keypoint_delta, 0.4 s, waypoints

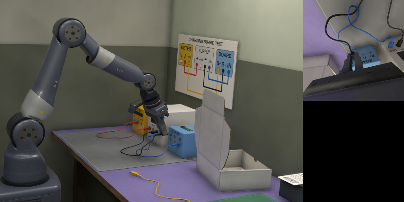R 72 456 1747, 38 91 20, -47 0 88, 11. Base. Camera 1369, 1 19 98, 100 -6 0

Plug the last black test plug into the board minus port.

R500520525495500509505500491 B500500500
